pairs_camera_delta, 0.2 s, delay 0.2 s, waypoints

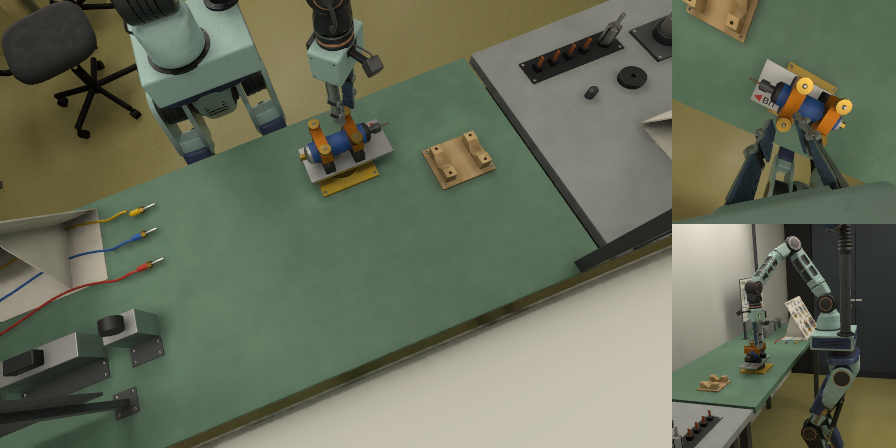R 16 -242 780, 10 35 93, -44 85 -28, 34. Base. Camera 789, -11 -36 -93

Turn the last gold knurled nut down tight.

position x=+0 y=+0 z=+0 rotation rx=+0.0 ry=-0.3 rz=-1.9 | base forward=+0 left=+0 turn_left=+0.0
